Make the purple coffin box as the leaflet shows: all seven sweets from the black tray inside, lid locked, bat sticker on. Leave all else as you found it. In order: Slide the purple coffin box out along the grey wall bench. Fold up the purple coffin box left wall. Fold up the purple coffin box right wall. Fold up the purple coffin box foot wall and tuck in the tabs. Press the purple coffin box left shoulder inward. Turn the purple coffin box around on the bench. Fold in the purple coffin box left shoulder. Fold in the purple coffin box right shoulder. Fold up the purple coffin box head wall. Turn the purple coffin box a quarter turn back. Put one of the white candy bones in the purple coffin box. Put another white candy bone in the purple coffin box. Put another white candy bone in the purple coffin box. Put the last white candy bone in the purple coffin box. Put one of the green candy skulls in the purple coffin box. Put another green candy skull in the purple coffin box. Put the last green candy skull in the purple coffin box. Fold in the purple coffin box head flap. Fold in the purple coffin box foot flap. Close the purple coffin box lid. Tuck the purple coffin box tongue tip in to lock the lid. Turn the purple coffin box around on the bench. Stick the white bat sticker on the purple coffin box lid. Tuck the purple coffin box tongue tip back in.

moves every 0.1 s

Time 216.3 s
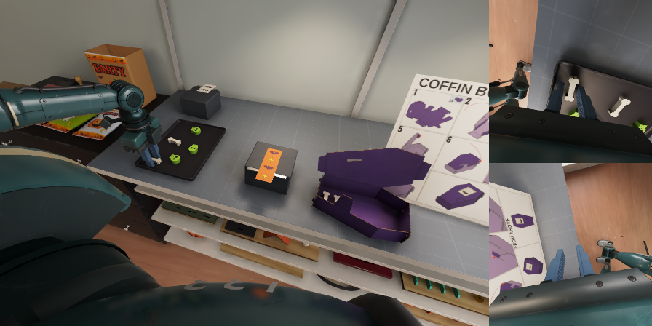C544 R632574289515598489469494405024e628531222 L429614368499600500524500597020e390539307 E531545

hold
L500500500500499499493
hold
L500500500500500500496
hold
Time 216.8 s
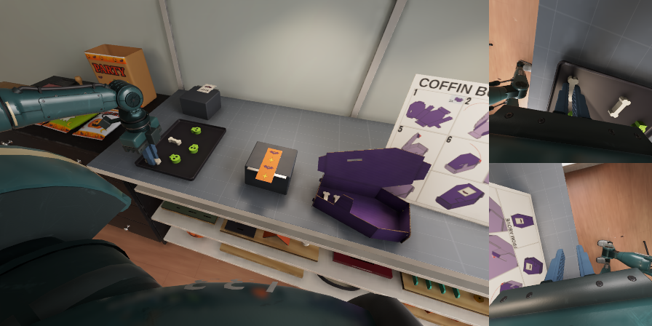C544 R632574289515598489469494405024e628531222 L429614368500600500524500597008e390539307 E531545

hold
hold
L501501500500500500497
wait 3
L499473500
L500445500500499500500
L503432500500494501500
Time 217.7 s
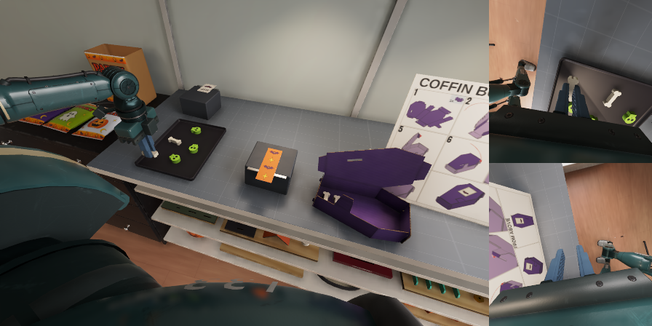C544 R632574289515598488469494405024e628531221 L429606368500600500523500597008e389538305 E531545

L510437497500489501500
L529454492500485500500
L547473486500482500500
L559488482499481500500e518506526
L563496480499481499500e523507529
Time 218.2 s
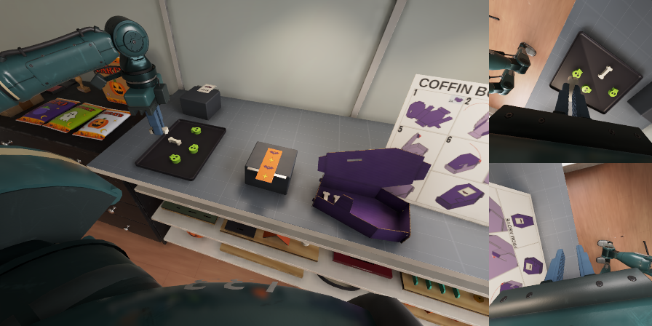C544 R632574289515598488469494405024e628531222 L447582363500600500496500600008e394539312 E531545

L564499480500481499500e528508531
L563500480500480500500e534508533
L563500481499480499500
L563500481499481499500
L563500480499481499500
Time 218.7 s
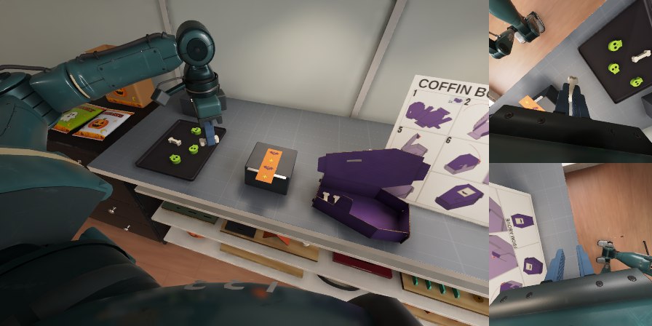C544 R632574289515598488469494405024e628531222 L478582354500600500464500593008e413544329 E531545

L563500480500481499500
L563500481500480499500
L563500481499480499500e558501518
L563500480499481499500e559496513
L563500480500481500500e559488509
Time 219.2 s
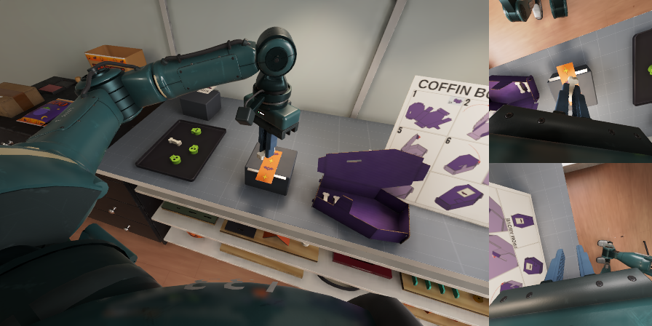C544 R632575289515598488469494405024e628531222 L512583344500600500434500575008e444546341 E531545

L563501481500481500500e559489504
L563500482500481499500
L563499481500481499500
L563501481500481499500
L559512482500483499500
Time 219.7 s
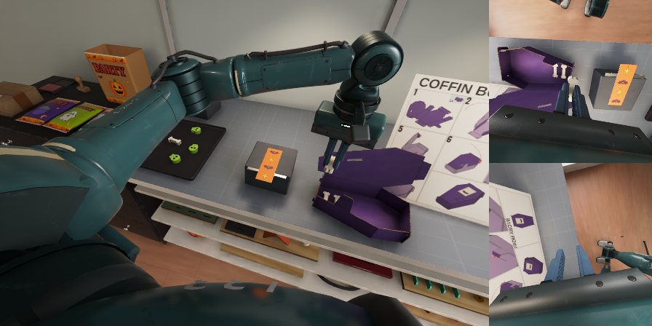C544 R632574289515598489469494405024e628531222 L550582332499600500410499544008e477541338 E531545

L552525485500486499500
L532543491500492499500
L513553497e508524493
L502539500e498517498
L500515501
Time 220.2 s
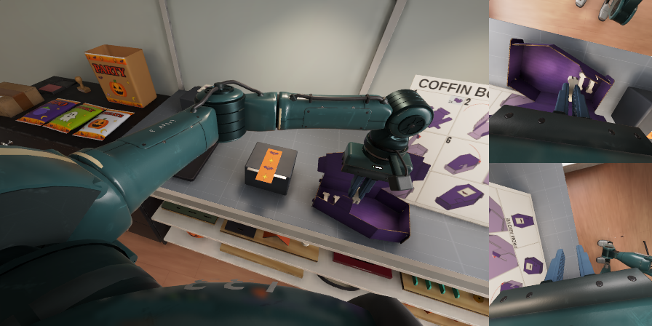C544 R632574289515598489469494405024e628531221 L565602328499600500405499532008e491551332 E531545

hold
hold
hold
L499505500
L500512500500501500500
L500523500
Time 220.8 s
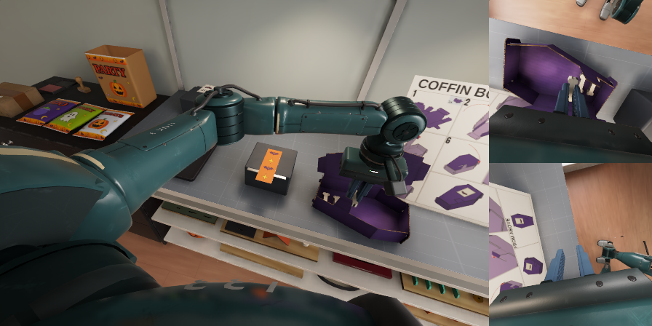C544 R632575289515598489469494405024e628532222 L565605328500600500406500533008e490552332 E531545

L500529499
L500525499
L500515500500500500510
L500506500
L500502500
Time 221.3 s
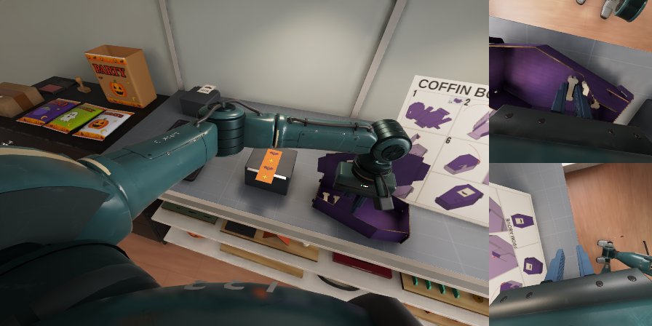C544 R632575289515598489469494405024e628532222 L565615328499600500406499533018e490557330 E531545

hold
hold
hold
L495475502500500500507
L486453504500501499500e486476513
L469454508500508498500
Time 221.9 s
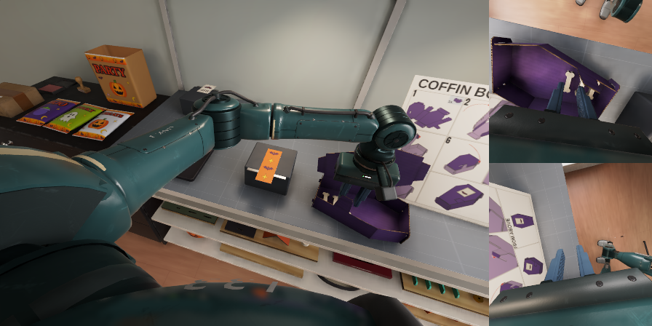C544 R632575289515598489469494405024e628532222 L562605329500600500406500534025e487553333 E531545

L453468512501515498500
L444477515501520498500
L441481515501523497500
L441484516502524497500
L441486517502524497500e434491502
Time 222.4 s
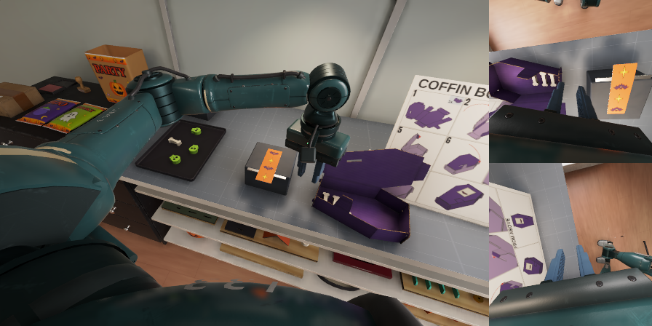C544 R632574289515598489469494405024e628532222 L537593335506600501421504561025e457548341 E531545

L442490521501523498500
L443495524501523498500
L443498527502524497500
L444499528502524497500
L445500529502523497500
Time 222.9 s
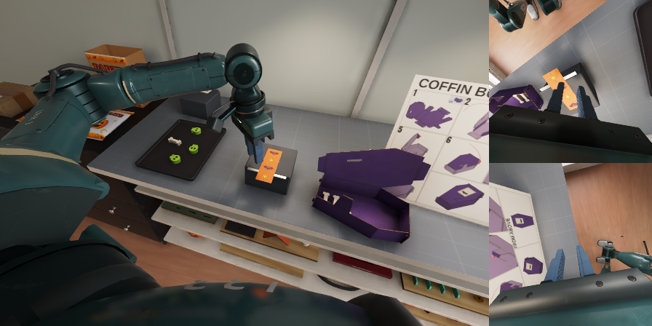C544 R632574289515598489469494405024e628531222 L503589348513599500458506591025e423545335 E531545

L446500530502523497500
L445501530502524498500
L446502530502524498500
L448504533502524497500
L449507536502524497500
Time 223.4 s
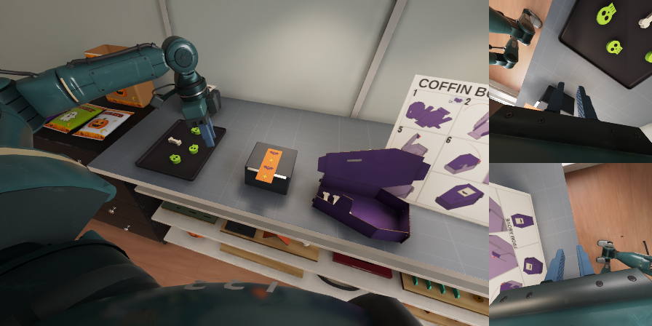C544 R632574289515598489469494405024e628531222 L477589363518598496497504600025e404543323 E531545

L451510538502523497500e491495493
L452512539502523497500
L453511540502522497500
L454515538502519498500
L460523534501512500500
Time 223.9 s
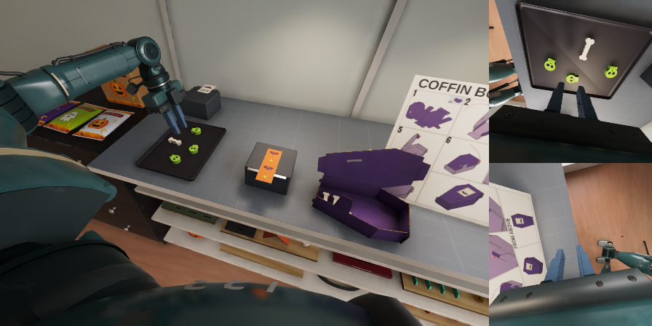C544 R632574289515598489469494405024e628532222 L451595383523597490537501593025e404544323 E531545

L468530527
L482522516
hold
L501501501
L501500500501500500500
